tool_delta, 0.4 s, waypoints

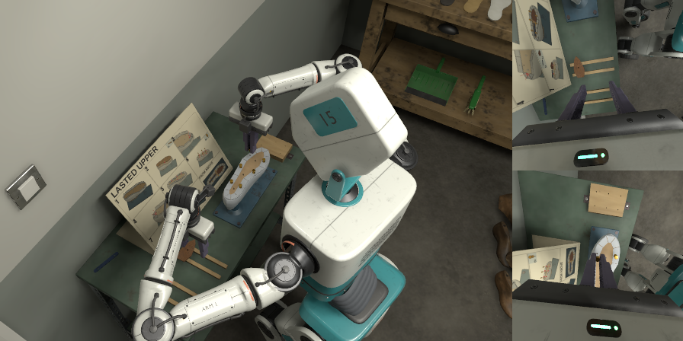R -5 1192 964, 0 100 0, 87 0 -49, 9. L -162 1193 599, 0 100 1, 87 0 -50, 56. Base. Camera 1359, 1 81 59, 100 -1 0

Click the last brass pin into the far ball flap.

R501499503500500500491 L500500500
